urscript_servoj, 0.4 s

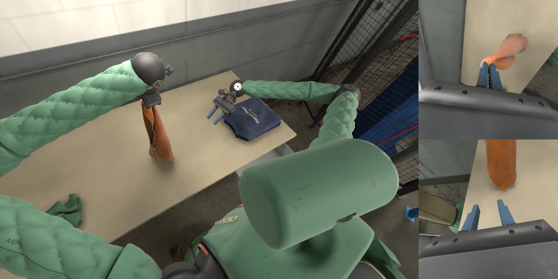R joints 79 74 -92 119 134 -54 -74, 607 -255 1056, -12 81 -58, 99 15 0, 40. L joints 101 38 -75 126 82 -100 -5, 637 54 1324, 47 -1 -89, -88 2 -47, 4. Torso joints 751. Base. Camera 118 198 1828, 42 -39 -82, -58 -81 9
servoj([1.3835, 1.2847, -1.5977, 2.0800, 2.3370, -0.9442, -1.2973]) # right
rq_move(162) # right
servoj([1.7710, 0.6617, -1.3142, 2.2063, 1.4285, -1.7524, -0.0881]) # left
rq_move(245) # left
set_torso([0.751])
set_base([0.000, 0.000, 0.0000])

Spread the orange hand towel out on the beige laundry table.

servoj([1.3822, 1.2851, -1.5983, 2.0801, 2.3369, -0.9433, -1.2990]) # right
servoj([1.7438, 0.6625, -1.3478, 2.2363, 1.3848, -1.7278, -0.0637]) # left
rq_move(255) # left
set_torso([0.752])
set_base([0.000, 0.000, -0.0001])
